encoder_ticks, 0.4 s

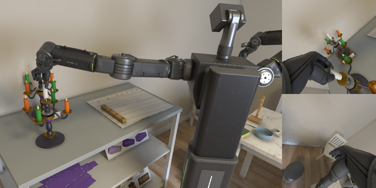R joints -9 128 15 118 99 -46 46, 481 -299 1184, 0 0 -100, 100 0 0, 81, tips 13 -10 103, 18 89 104, 3 90 105, -11 90 102, -24 88 86. L joints 77 131 -81 45 120 -67 -42, -31 814 1127, 1 0 -100, -69 -72 0, 12, tips 11 -26 104, 20 -50 105, 4 -52 105, -9 -36 47, -18 -35 43. Torso joints 768. Base. Camera -950 397 1543, 91 -3 -42, 1 -100 9
1941,3507,2221,3395,3173,1523,2568,81,13,-10,103,18,89,104,3,90,105,-11,90,102,-24,88,86,2929,3538,1131,2558,3418,1282,1565,12,11,-26,104,20,-50,105,4,-52,105,-9,-36,47,-18,-35,43,768,0,0,2048

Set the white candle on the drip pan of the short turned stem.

1941,3508,2221,3395,3173,1523,2569,81,13,-10,103,18,89,104,3,90,105,-11,90,102,-24,88,86,2927,3533,1132,2545,3415,1279,1558,0,13,-45,98,18,-40,102,5,-44,101,-9,-36,47,-18,-34,43,768,0,0,2048
